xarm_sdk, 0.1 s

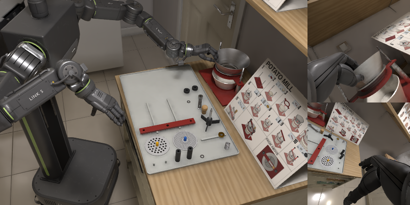R 402 -299 287, 0 0 -100, 100 0 0, 81, tips 13 -10 103, 18 89 104, 3 90 105, -11 90 102, -24 88 86. L 716 273 147, 77 5 -63, -62 -9 -78, 0, tips 12 -35 103, 19 -44 105, 6 -44 105, -8 -36 47, -18 -35 43. Base. Camera 692 -921 1012, -16 69 -70, 97 22 0
right.set_servo_cartesian([401.6, -299.4, 287.1, -179.9, 0.1, 90.0])
right.set_gripper_position(850)
right.move_thumb(12.5, -10.4, 103.3)
right.move_index(17.7, 89.0, 104.3)
right.move_middle(3.3, 89.6, 105.3)
right.move_ring(-10.5, 89.9, 102.2)
right.move_little(-23.7, 87.8, 85.8)
left.set_servo_cartesian([715.7, 273.4, 147.0, -129.1, -2.1, -84.3])
left.set_gripper_position(0)
left.move_thumb(12.5, -35.2, 103.3)
left.move_index(19.3, -44.0, 104.7)
left.move_middle(5.6, -44.4, 104.8)
left.move_ring(-8.1, -35.6, 47.0)
left.move_little(-18.1, -34.6, 42.8)
base.move(0.0, 0.0, 0.0)

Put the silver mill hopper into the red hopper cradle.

right.set_servo_cartesian([401.5, -299.3, 287.1, -179.9, 0.1, 90.0])
left.set_servo_cartesian([714.9, 273.4, 141.6, -127.1, -2.0, -84.4])
left.move_thumb(17.9, -68.1, 82.4)
left.move_index(15.2, -24.9, 94.6)
left.move_middle(3.0, -26.2, 92.5)
left.move_ring(-8.2, -34.9, 47.5)
left.move_little(-17.9, -34.6, 42.8)
base.move(0.0, -0.1, 0.0)
